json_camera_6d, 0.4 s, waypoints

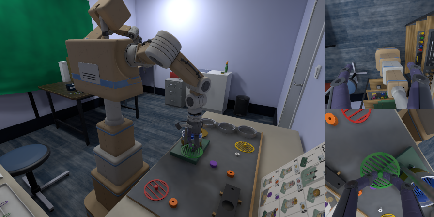R 138 182 762, 0 92 39, -26 -37 89, 8, tips 0 -12 145, 0 13 146. L -204 -320 1386, 0 92 38, 81 23 -55, 126, tips 0 75 146, 0 -74 147. Base. Camera 590, 0 -92 -38
{"right": {"position": [0.138, 0.182, 0.762], "rotation": [-0.967, 0.100, -0.235, -0.256, -0.372, 0.892], "gripper": 0.008, "thumb": [0.000, -0.012, 0.145], "index": [0.000, 0.013, 0.146]}, "left": {"position": [-0.204, -0.320, 1.386], "rotation": [0.592, -0.310, 0.744, 0.806, 0.227, -0.546], "gripper": 0.126, "thumb": [0.000, 0.075, 0.146], "index": [0.000, -0.074, 0.147]}, "base": [0.000, 0.000, 0.000]}

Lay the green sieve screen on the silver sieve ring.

{"right": {"position": [0.190, 0.116, 0.798], "rotation": [-0.991, 0.059, -0.121, -0.134, -0.381, 0.915], "gripper": 0.000, "thumb": [0.000, 0.000, 0.140], "index": [0.000, -0.005, 0.138]}, "left": {"position": [-0.204, -0.320, 1.386], "rotation": [0.592, -0.311, 0.744, 0.806, 0.227, -0.547], "gripper": 0.126, "thumb": [0.000, 0.075, 0.146], "index": [0.000, -0.074, 0.147]}, "base": [0.000, 0.000, 0.000]}
